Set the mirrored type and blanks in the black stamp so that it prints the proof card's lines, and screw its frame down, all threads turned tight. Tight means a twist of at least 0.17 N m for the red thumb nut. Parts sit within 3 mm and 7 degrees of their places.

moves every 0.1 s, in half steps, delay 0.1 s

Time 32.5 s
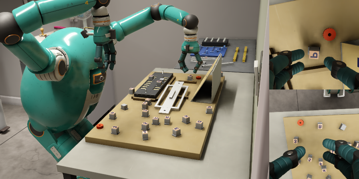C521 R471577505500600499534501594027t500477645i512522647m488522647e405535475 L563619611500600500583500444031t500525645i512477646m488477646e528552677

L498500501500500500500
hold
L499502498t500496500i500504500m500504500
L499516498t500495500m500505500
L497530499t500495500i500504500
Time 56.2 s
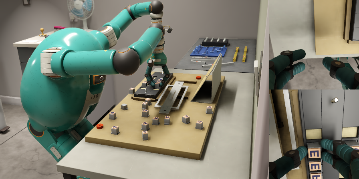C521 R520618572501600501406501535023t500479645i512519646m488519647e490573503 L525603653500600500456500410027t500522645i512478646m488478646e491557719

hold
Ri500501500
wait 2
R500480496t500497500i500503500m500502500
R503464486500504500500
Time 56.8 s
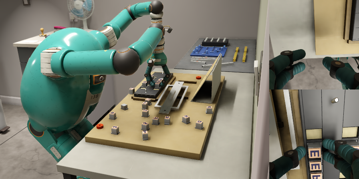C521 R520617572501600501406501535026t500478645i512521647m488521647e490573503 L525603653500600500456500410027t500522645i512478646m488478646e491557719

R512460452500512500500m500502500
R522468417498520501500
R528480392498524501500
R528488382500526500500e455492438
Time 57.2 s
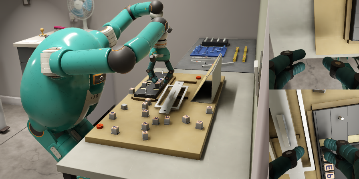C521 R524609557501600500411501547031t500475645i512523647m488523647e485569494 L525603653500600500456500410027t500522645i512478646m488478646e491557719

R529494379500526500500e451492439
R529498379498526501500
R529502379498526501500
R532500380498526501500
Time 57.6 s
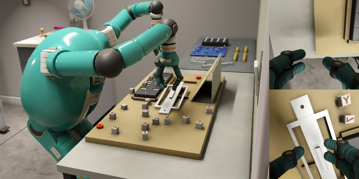C521 R530608534500600501421500561031t500475645i512523647m488523647e477568485 L525603653500600500456500410027t500522645i512478646m488478646e491557719

R531506378498526501500
R530512381497526499500
R527520387497526499500
R524528401497524499500
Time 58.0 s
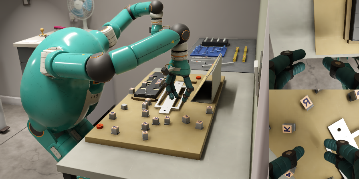C521 R537610508500600500434500575031t500475645i512523647m488523647e471570479 L525603653500600500456500410027t500522645i512478646m488478646e491557719

R515536435499516498500e492506491
R507538467499510498500e493508493
R502522489
hold
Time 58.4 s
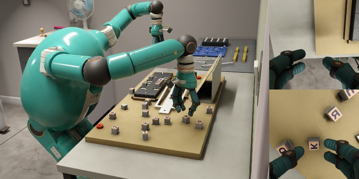C521 R540617496500600500443500582031t500475645i512523647m488523647e469572476 L525603653500600500456500410027t500522645i512478646m488478646e490556719

hold
hold
R502514503t500505500i500495500m500495500
R502526506499500503500
R500530504t500505500i500495500m500495500
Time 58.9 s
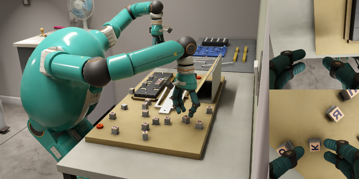C521 R540618496501600500443501582029t500476645i512523647m488522647e469573476 L525603653500600500456500410027t500522645i512478646m488478646e491556719

R501520502t500501500i500499500m500499500
R500512500t500504499i500497499m500496499
R500506500t500502500i500497500m500498500
Rt500503499i500498499m500497499
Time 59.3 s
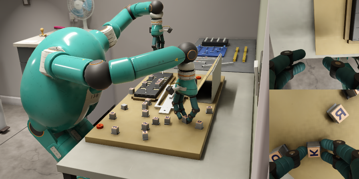C521 R541623497499600500443500582020t500481645i512518646m488518647e469575477 L525603653500600500456500410027t500522645i512478646m488478646e491556719

Rt500503499i500498499m500497499
Rt500504499i500497499
Rm500497499
R500498500
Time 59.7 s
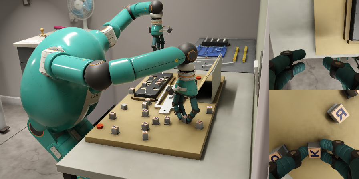C521 R541623497499600500443500582016t500483645i512516646m488517646e469575476 L525603653500600500456500410027t500522645i512478646m488478646e491556719

R498484501500504500500i500498500
R499466506500514500500
R494452528500540500500
R486448552500568500500
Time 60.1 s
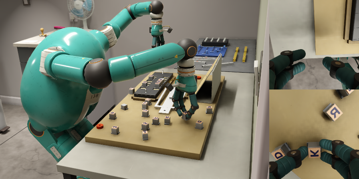C521 R540618498499600500450500586016t500483645i512516646m488516646e469574477 L525603653500600500456500410027t500522645i512478646m488478646e491556719

R478456573500586500500e504476507
R474470588501594502500e509478511
R472484597501596502500
R471490599501596502500
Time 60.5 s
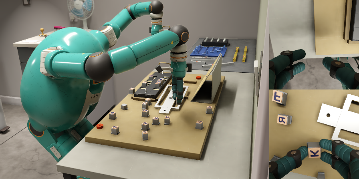C521 R535610514500600500510500599016t500483645i512516646m488516646e470569478 L525603653500600500456500410027t500522645i512478646m488478646e491556719

R472494597501596502500
R470496598501598502500e523486525
R470498598499598503500
R470498598499598503500
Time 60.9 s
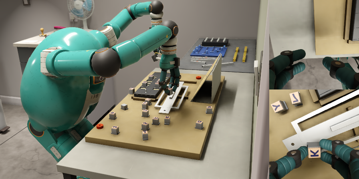C521 R528609537500600499578501562016t500483645i512516646m488516646e476566485 L525603653500600500456500410027t500522645i512478646m488478646e491557719

R470500598501598502500
R472500597500596500500
R473500591500592500500e530480547
R475500583501582502500e525480543
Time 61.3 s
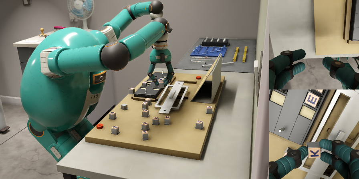C521 R521609558501600498600499498016t500483645i512516646m488516646e483563494 L525603653500600500456500410027t500522645i512478646m488478646e491557719

R481504562501562502500e518488531
R488508536500540500500e512494523
R496502517500518500500
R498502504
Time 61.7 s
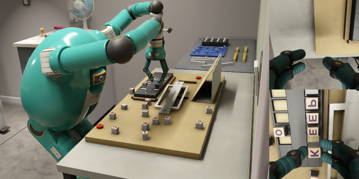C521 R518610567500600499594499467016t500483645i512516646m488516646e486561500 L525603653500600500456500410027t500522645i512478646m488478646e491556719

hold
R500500500502500499500
hold
hold
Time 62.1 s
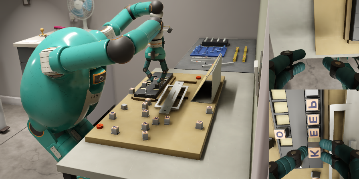C521 R518610567501600499594499466016t500483645i512516646m488516646e486561500 L525603653500600500456500410027t500522645i512478646m488478646e491557719

R501510497
R501520497502500499500
R499524498
R499520498503500498500
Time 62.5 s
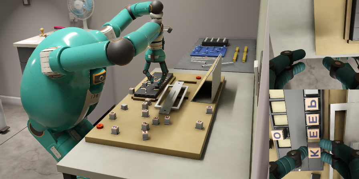C521 R518613567501600500594499466016t500483645i512516646m488516646e486562499 L525603653500600500456500410027t500522645i512478646m488478646e491557719

R499518498
R500516500
R500512500
R500508500
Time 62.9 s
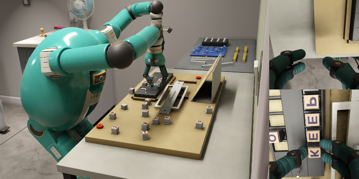C521 R518617567502600501594499467016t500483645i512516646m488516646e486565498 L525603653500600500456500410027t500522645i512478646m488478646e491557719

R500506500
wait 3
Rt500502500m500499500
Rt500501500i500500501m500500501
Rt500498500i500502500m500502500
Rt500497500i500503500m500503500
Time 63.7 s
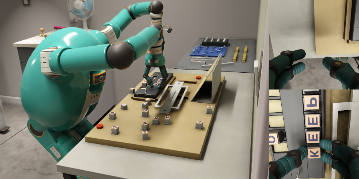C521 R518617567502600501594499467017t500483645i512516647m488517646e486565498 L525603653500600500456500410027t500522645i512478646m488478646e491557719

Rt500497500i500503500
Ri500503500
Rt500498500m500502500
hold
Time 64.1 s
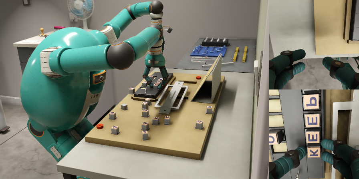C521 R518618567502600501594499466023t500479645i512520647m488519646e486566498 L525603653500600500456500410027t500522645i512478646m488478646e491557719

hold
Rt500499500
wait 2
R501482497t500498500i500503500m500503500
R504464488500502500500
R517460456500504500500t500498500
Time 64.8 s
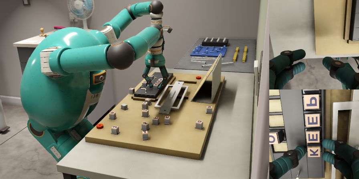C521 R518615566502600501594499466028t500477645i512522647m488522646e485564497 L525603653500600500456500410027t500522645i512478646m488478646e491557719

R529468424498506501500
R537480400498508501500
R541488390500510500500
R542492387500510500500e463496457
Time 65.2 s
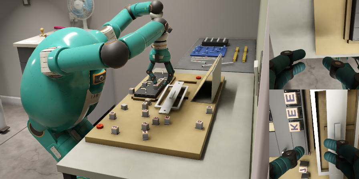C521 R525609550501600501592499462031t500476645i512524647m488523646e479563488 L525603653500600500456500410027t500522645i512478646m488478646e491557719

R542496387498508501500
R542498387497508499500
R543502386497508499500
R543502386497508499500
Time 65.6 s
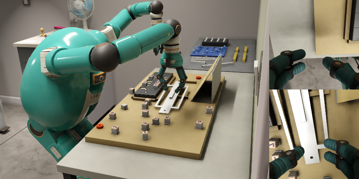C521 R533608529500600501590500456031t500476645i512524647m488524646e474563483 L525603653500600500456500410027t500522645i512478646m488478646e491557719

R542506387498508501500
R542508387498508501500
R541512390497508499500
R538520397497508499500
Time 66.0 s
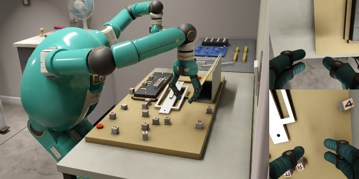C521 R544609502499600501587501450031t500476645i512524647m488524646e473566481 L525603653500600500456500410027t500522645i512478646m488478646e491557719

R533528407499508498500
R524534437499506498500e511510510
R512534471
R505520492497502499500
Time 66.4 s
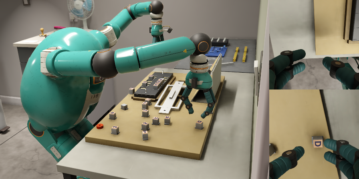C521 R549614486499600501584501446031t500476645i512524647m488524646e476568483 L525603653500600500456500410027t500522645i512478646m488478646e491557719

hold
hold
R500500500
hold
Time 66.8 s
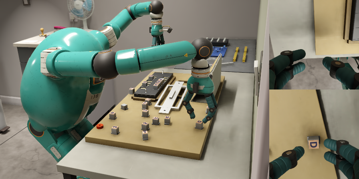C521 R550617485500600500584500446031t500476645i512524647m488524646e476569484 L525603653500600500456500410027t500522645i512478646m488478646e491557719

R501508502t500505500i500495500m500495500
R503522505
R502528506502498499500t500505500i500495500
R499524503t500502500i500498500
R500516500t500504499i500497499m500498499
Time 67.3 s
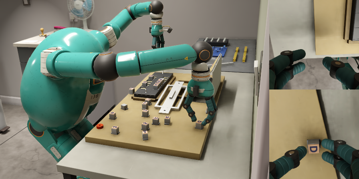C521 R550621486500600500584500446021t500481645i512519647m488519646e476571483 L525603653500600500456500410027t500522645i512478646m488478646e491557719

R500510500t500502500i500497500m500497500
Rt500502499i500498499m500498499
Rt500503499i500497499m500498500
Rt500504499i500497499m500498500
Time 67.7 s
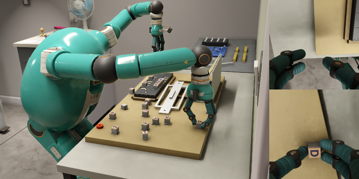C521 R550623486500600500584500446018t500482645i512517646m488517646e476572483 L525603653500600500456500410027t500522645i512478646m488478646e491557719

Rm500498500
hold
R500490500500498500500m500497499
R501472502500492500500
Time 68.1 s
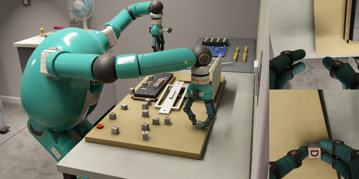C521 R550623486500600500584500446016t500483645i512517646m488517646e476572483 L525603653500600500456500410027t500522645i512478646m488478646e491557719

R499454520499470498500i500497499
R492444550499440498500
R487448580500418500500
R482460602500408500500e502480506
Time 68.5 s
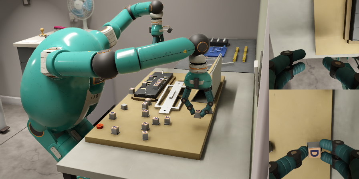C521 R549613492501600500597499475016t500483645i512517646m488517646e475568483 L525603653500600500456500410027t500522645i512478646m488478646e491557719

R480476613500404500500e507484510
R479486616500402500500e513488516
R479494616501402502500
R479496616501402502500
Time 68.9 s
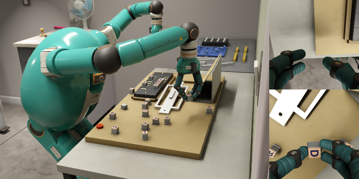C521 R544608516501600499590500544016t500483645i512517646m488517646e476565485 L525603653500600500456500410027t500522645i512478646m488478646e491557719

R479498616500402500500
R479498616502402499500e528500536
R479500616502404499500e530496543
R479500616500404500500
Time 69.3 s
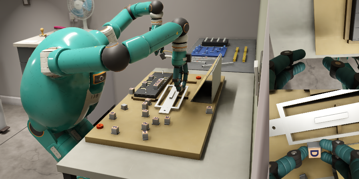C521 R540608541501600499537500593016t500483645i512517646m488517646e482565492 L525603653500600500456500410027t500522645i512478646m488478646e491557719

R481500617500402500500
R479500616503402501500
R479500616503402501500
R479502616502402499500e533500576
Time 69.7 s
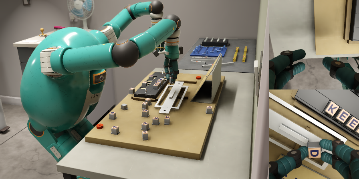C521 R534608569500600500458500591016t500483645i512517646m488517646e492566509 L525603653500600500456500410027t500522645i512478646m488478646e491556719

R480502613501404497500e527496578
R480504606502410499500e523498580
R484506589502426499500
R488518558500448500500
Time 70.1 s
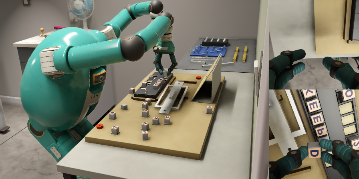C521 R530609589500600499414500552016t500483645i512517646m488517646e495565522 L525603653500600500456500410027t500522645i512478646m488478646e491556719

R495512529502470499500
R499506510
R499502503
hold
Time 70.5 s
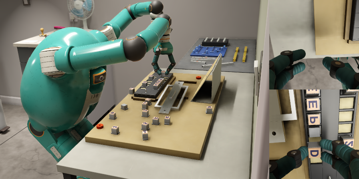C521 R529611595500600500406500535016t500483645i512517646m488517646e497567528 L525603653500600500456500410027t500522645i512478646m488478646e491556719

hold
R499510498
R499518498
R499520498500498500500
R498518501
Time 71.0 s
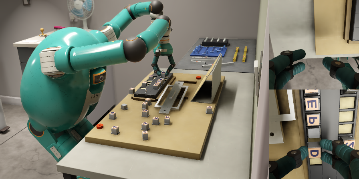C521 R529614595500600500406500535016t500483645i512517646m488517646e497569527 L525603653500600500456500410027t500522645i512478646m488478646e491556719

R498516501
R500514500
R500512500
R500510500502500499500
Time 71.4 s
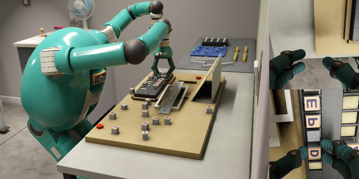C521 R528617595500600500406500534016t500483645i512517646m488517646e497571527 L525603653500600500456500410027t500522645i512478646m488478646e491556719

hold
hold
Rt500502499i500498500
Rt500501500i500499500m500499500
Rt500499500i500501500m500501500
